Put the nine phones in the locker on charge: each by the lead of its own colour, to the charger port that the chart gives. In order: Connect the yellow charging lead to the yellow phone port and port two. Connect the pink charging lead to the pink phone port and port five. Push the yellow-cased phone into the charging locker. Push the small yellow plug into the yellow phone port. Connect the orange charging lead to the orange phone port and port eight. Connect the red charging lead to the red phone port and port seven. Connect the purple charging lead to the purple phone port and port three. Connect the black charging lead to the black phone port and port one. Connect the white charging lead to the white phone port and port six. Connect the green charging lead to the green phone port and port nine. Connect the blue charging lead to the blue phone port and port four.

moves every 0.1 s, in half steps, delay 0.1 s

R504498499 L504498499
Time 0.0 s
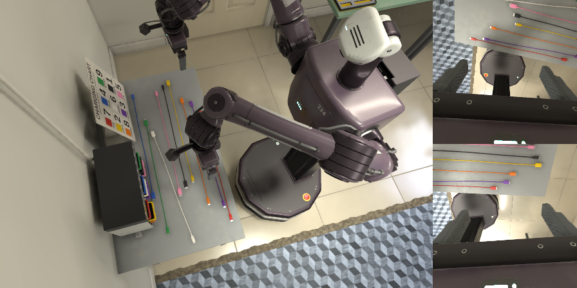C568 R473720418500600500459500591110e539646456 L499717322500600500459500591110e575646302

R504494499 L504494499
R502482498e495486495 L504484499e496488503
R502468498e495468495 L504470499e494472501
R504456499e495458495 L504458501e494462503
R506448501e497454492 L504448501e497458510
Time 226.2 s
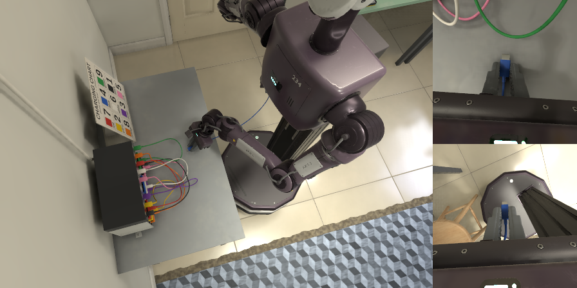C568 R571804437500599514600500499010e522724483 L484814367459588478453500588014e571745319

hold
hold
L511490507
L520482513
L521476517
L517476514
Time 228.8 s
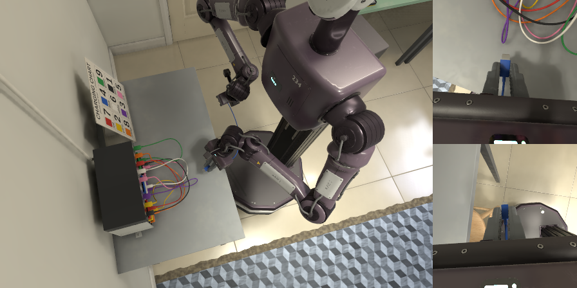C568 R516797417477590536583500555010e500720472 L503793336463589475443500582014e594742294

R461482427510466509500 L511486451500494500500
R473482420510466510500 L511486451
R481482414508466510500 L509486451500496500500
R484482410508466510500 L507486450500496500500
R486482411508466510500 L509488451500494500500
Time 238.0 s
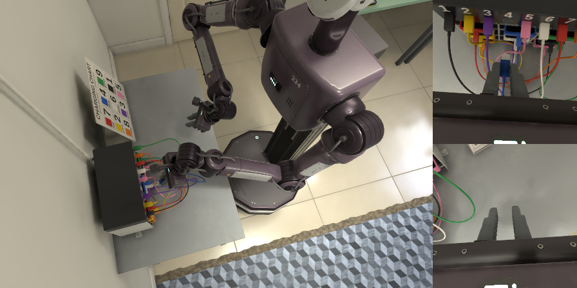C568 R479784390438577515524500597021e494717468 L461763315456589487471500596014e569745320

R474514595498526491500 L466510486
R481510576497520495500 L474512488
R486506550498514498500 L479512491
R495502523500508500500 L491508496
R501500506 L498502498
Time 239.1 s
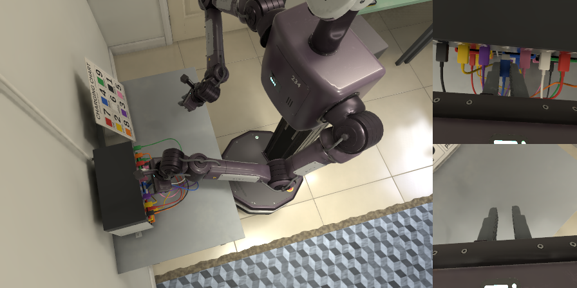C568 R473788411447581525543500590021e504714480 L452767312455588487471500596014e564743319

R505498495
L504498499
hold
hold
L498496500
L492496498
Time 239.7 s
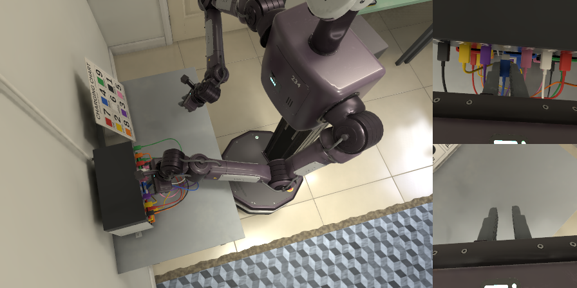C568 R473788410447581525543500590021e503715480 L452767312455588487471500596014e564743319

L491496496
L491498496
L487498495
L483498494500502502500
L481498494
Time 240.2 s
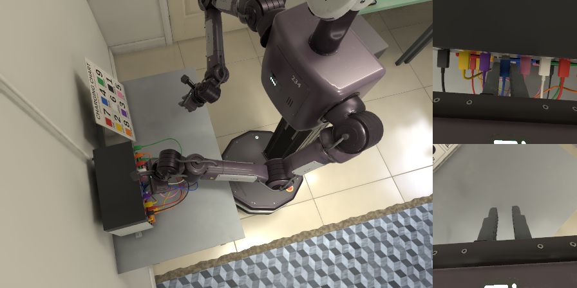C568 R474787410447581525543500590021e503715479 L449767311456589487472500596014e561741319

L479498493
hold
hold
L497498497
L504498499501500504510
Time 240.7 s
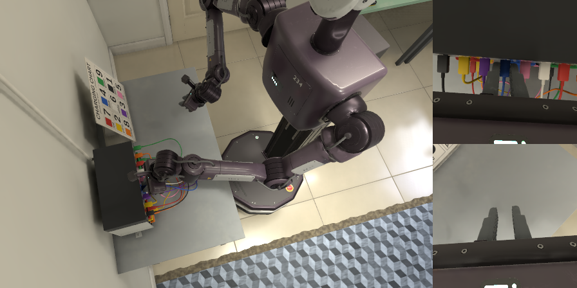C568 R474787410447581525543500590021e504715479 L448767311457589487472500596014e559740319

L504498499499500504507
L504498501500500502500
hold
hold
hold
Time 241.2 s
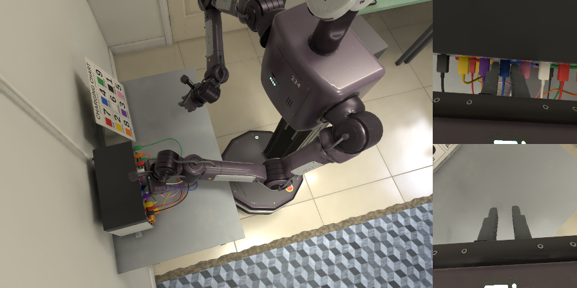C568 R473788410447581525543500590021e503715480 L448767311455589487472500596021e561741319

hold
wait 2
Le495494487
Le493490476
Le491488475
Le489488477
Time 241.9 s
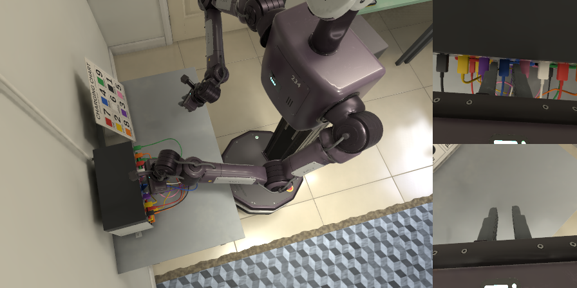C568 R473787410447581525543500590021e503714480 L448767311455588487472500596021e561740317

Le487486476
Le485484476
Le483480474
Le484478472
Le483474467
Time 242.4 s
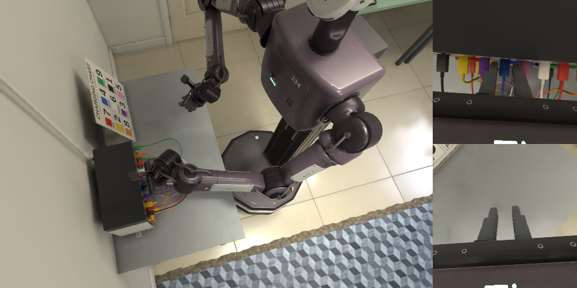C568 R473787410447581525543500590021e503714480 L448767311455588487472500596021e557735308

Le481470465
Le482468463
Le480464463
Le477452450
Le479452456
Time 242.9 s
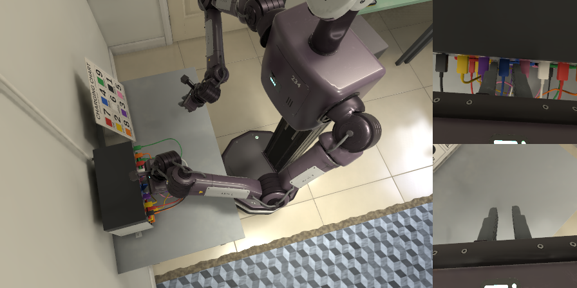C568 R473788410447581525543500590021e503714480 L448767311455588487472500596021e553726298

Le482454463
Le482450463
Le483448465
Le484448470
Le483446474
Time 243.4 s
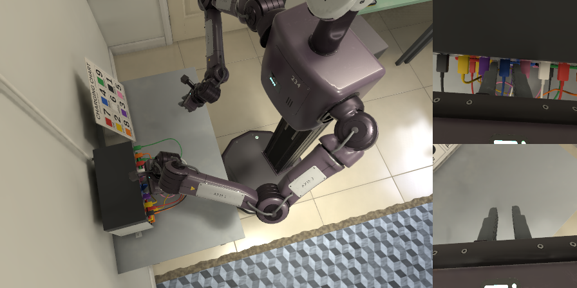C568 R473787410447581525543500590021e503714480 L448767311455588487472500596021e549716290

Le483444478
Le484442482
Le485444486
Le484442490
R504500499500500500540 L504496499e483440494
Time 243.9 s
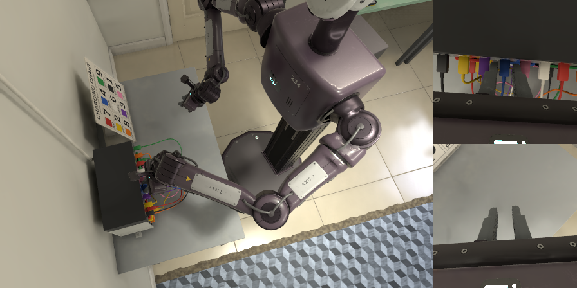C568 R473788410447581525543500590021e503714480 L448767311455588487472500596021e545698283

R504498499500500500540 L518482504e494456490
R502498498500500500540 L533466510e508474481
R504498499500500500540 L549454517501500496500
R504498499500500500540 L557442528502500492500
R504498499500500500540 L557432536502500490500e495454497
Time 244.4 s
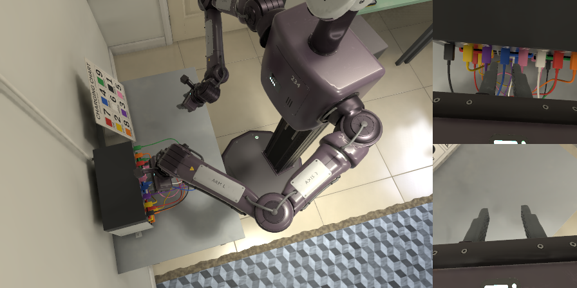C568 R473788410447581525543500590063e504715480 L456759314457589487472500596021e546689279

R502498500500500500540 L557426540503500488540e488424499
Re502510500 L538424531503500488540e488414508
L517426516502500492540e491418512
L505448505501500496540e496444509
R505500497 L504480501500500498540
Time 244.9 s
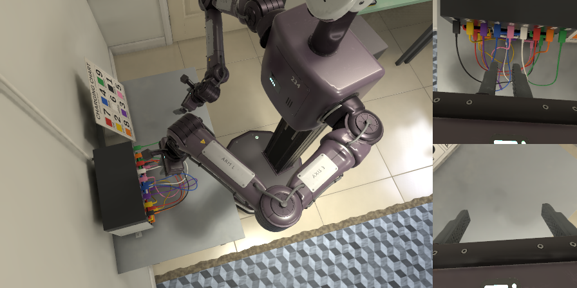C568 R473787410447581525543500590110e504715480 L465741322463592489472500596022e544672280

L502498498500500498540
L500498500500500500540
L504498501500500500540
L504498501500500500530
hold
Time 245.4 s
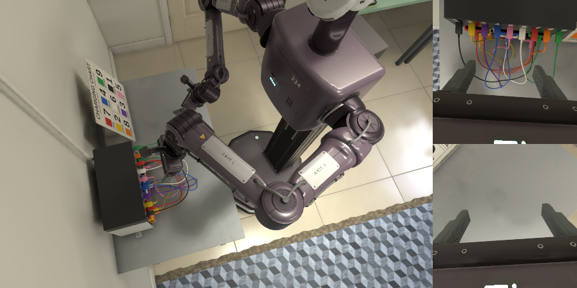C568 R473788410447581525543500590110e504715480 L465739322465593489472500596102e544669280

hold
hold
hold
hold
hold
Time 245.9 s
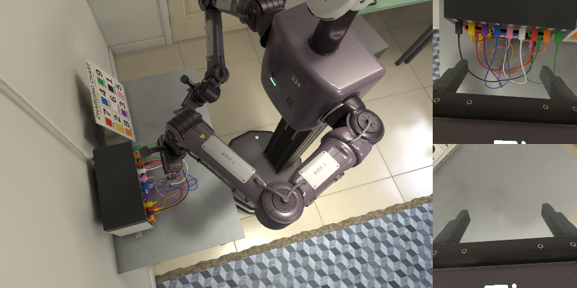C568 R473788410447581525543500590110e504715480 L465739322465593489472500596110e544669280

hold
hold
hold
hold
hold
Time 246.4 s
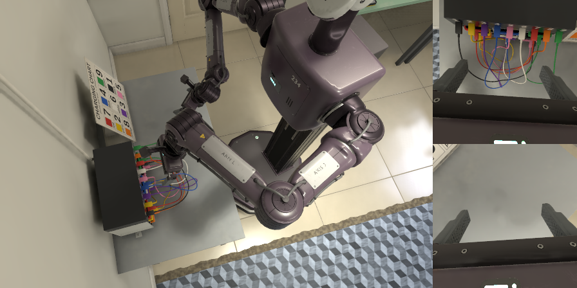C568 R473788410447581525543500590110e504715480 L465739322465593489472500596110e544669280

done
